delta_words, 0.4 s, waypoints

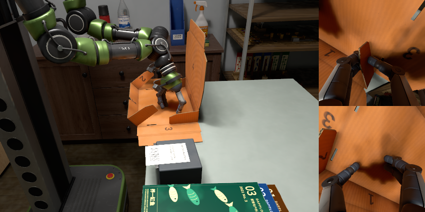R 27 504 839, -2 100 1, -72 -2 70, 56, tips 0 -37 145, 12 35 147, -12 36 147. L 41 505 1030, 33 90 -27, -29 37 88, 0, tips 0 -2 138, 12 -14 149, -12 -11 148. Base. Camera 526, -2 51 86, 100 4 0

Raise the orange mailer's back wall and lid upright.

R left 7 up 58 near 39 tipaway 11 cw 13 tipleft 3 close 20t500506500i500495500m500495500 L down 5 near 1 tipnear 1 cw 1 tipleft 1t500487493i500526487m500524489 B500500500
